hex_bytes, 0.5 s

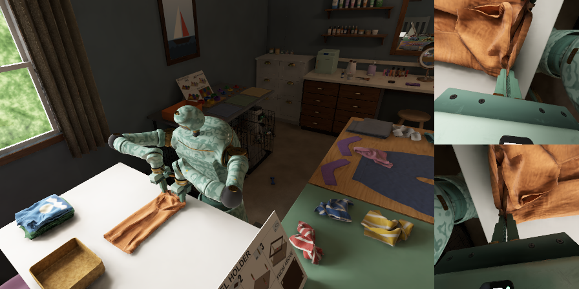R -337 880 1095, 10 99 -7, -57 0 -82, 5. L -229 880 1014, -11 99 7, 59 0 81, 4. Base. Camera 920, -3 49 87, 100 6 0

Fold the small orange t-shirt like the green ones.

805821770809811801F938137E07767F58137EDF95800800800
